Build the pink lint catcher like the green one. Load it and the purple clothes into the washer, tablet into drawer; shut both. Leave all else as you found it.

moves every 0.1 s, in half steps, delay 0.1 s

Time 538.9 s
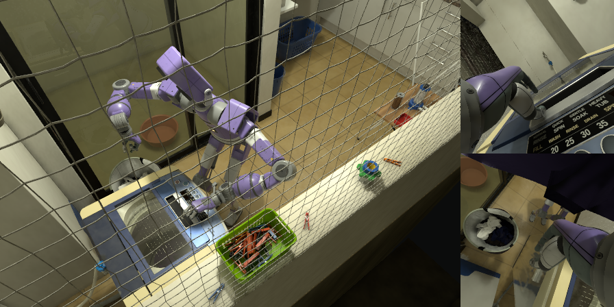C552 R351833515456584469573553542009t515530624i516565625m507543574r490540566e341791585 L435847425440570461559572537021t516475622i515421625m506456574r490460566e545797453

L498502498500500500500t498534500
Lt498536499
L500508500500500498500t499534498
L502516502502500498500t498531497
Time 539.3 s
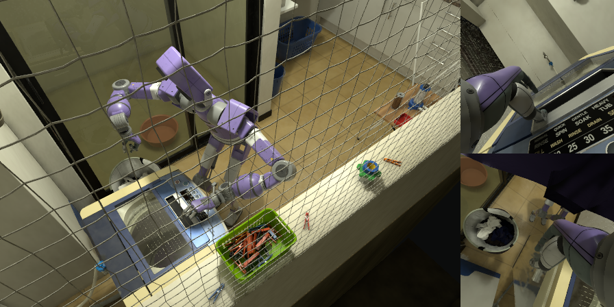C552 R351833515456584469573553542009t515530624i516565625m507543574r490540566e341791585 L434846424439569461559572537029t516483624i515421625m506456574r490460566e545797454

Lt499529497
Lt500527497
Lt499525497
Lt499523497
L502510500t500521498
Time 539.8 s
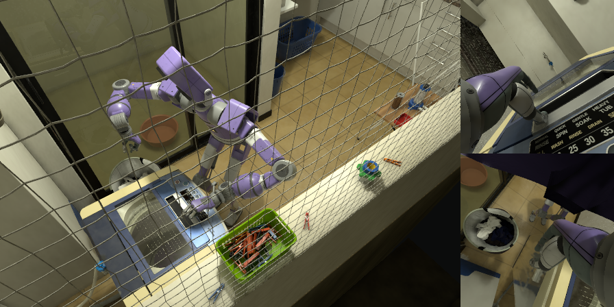C552 R351833515456584469573553542009t515530624i516565625m507543574r490540566e341791585 L435845424439570462559572537032t516486624i515421625m506456574r490460566e545796454

L502486500t500519498
L500458500503502496500t501516498
L498426502503508494500t500508498
L497408504503512492500t499492501
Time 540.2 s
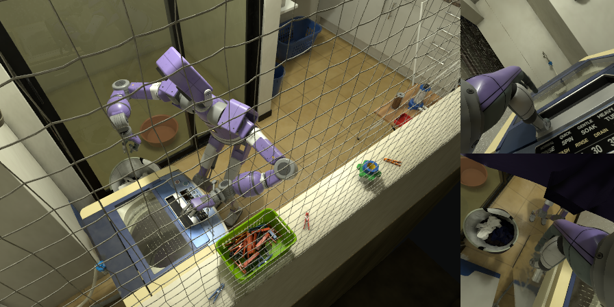C552 R351833515456584469573553542009t515530624i516565625m507543574r490540566e341791585 L435840425441572464561570538048t516502622i515421625m506456574r490460566e547794454

L499420506503514490500t499487502
L497442506503514492500t499487502
L497472504t500490501
Lt500495501
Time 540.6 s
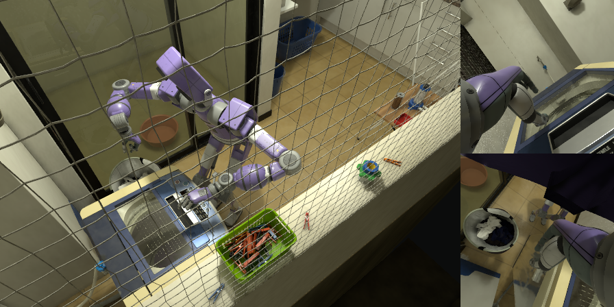C552 R351833515456584469573553542009t515530624i516565625m507543574r490540566e341791585 L434825426442576471568565533035t515489624i515421625m506456574r490460566e551787457

hold
hold
hold
hold
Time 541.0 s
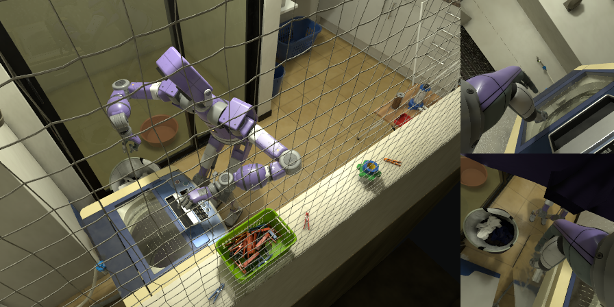C552 R351833515456584469573553542009t515530624i516565625m507543574r490540566e341791585 L434825426442576471568565533032t515485625i515421625m506456574r490460566e551787458

hold
hold
hold
hold
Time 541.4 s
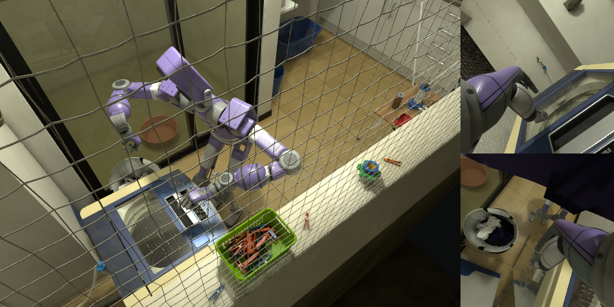C552 R351833515456584469573553542009t515530624i516565625m507543574r490540566e341791585 L434825426442576471568565533032t515485625i515421625m506456574r490460566e551787458

hold
hold
hold
hold
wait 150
done
